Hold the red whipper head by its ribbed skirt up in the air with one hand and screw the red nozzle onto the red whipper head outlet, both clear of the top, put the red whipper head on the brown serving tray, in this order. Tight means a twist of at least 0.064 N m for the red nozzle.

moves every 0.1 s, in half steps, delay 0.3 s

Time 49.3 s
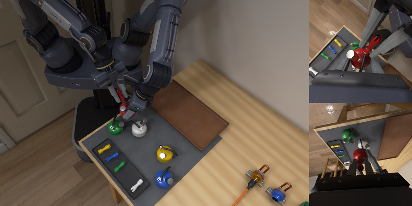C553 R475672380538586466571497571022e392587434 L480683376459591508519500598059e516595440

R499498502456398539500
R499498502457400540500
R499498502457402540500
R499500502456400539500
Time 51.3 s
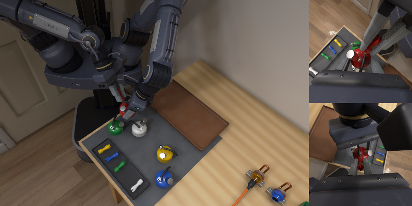C553 R475672380538586466456485412015e380597413 L480683376459591508519500598059e516595440

R499498502500500500500
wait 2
R499500502517542483500
R499500502536582468500
R497498503543600460500
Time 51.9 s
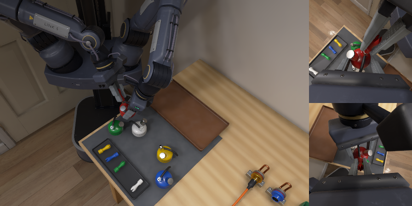C553 R475672380538586466455485412015e380597413 L480683376458591508519500598059e516595440

R499498502543602460500
R499500502543602460500
R497500500544602459500
R497500500543600460500
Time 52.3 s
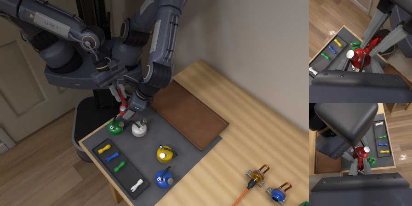C553 R475672380538586466420512441015e381595416 L480683376459591508519500598059e516595440

R497498500545604460500
R499498502544600461500
R497500500543602460500
R496500502543602460500
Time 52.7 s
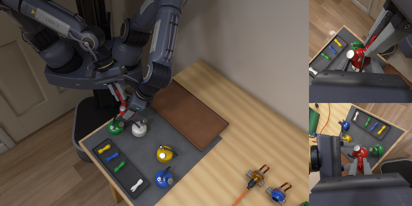C553 R475672380538586466413546518015e384592421 L480683376459591508519500598059e516595440

R496500502543600460500
R499500502544602461500
R499500502544602461500
R499500502543602460500
